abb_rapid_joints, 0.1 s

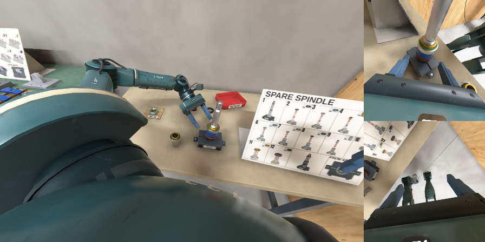R joints 110 44 -89 113 -70 98 -109, 387 -155 275, 0 0 -100, 0 -100 0, 110. L joints 76 71 -96 91 -35 66 -98, 425 267 101, -5 -82 -57, -100 7 0, 74. Torso joints 336. Base. Head 46 46. Camera 85 58 505, 48 50 -72, 72 -69 0
T_ROB_R: MoveAbsJ [110.1,43.7,-88.5,113.2,-70.4,98.1,-108.9], vmax, fine, tool0;
T_ROB_R: g_MoveTo 110.0;
T_ROB_L: MoveAbsJ [75.9,71.4,-95.9,90.5,-35.3,65.9,-97.7], vmax, fine, tool0;
T_ROB_L: g_MoveTo 74.3;
Set_torso [335.6];
Set_base [0.0,0.0,0.0];
Set_head [46.1,46.0];

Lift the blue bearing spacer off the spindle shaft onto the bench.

T_ROB_L: MoveAbsJ [75.7,71.2,-95.9,91.2,-35.6,65.1,-97.2], vmax, fine, tool0;
Set_base [0.1,0.1,0.0];
